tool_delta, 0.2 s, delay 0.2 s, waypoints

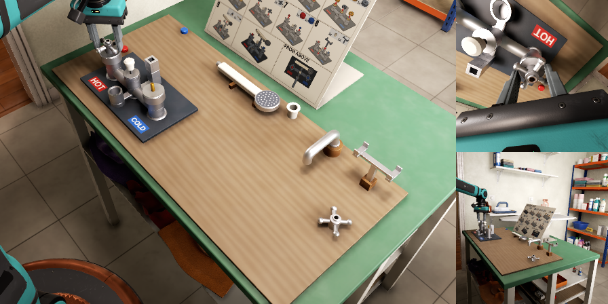R -280 675 876, 1 100 0, -100 1 8, 43. Camera 790, 1 78 63, 100 -1 0

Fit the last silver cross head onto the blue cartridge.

R517475459500501499500
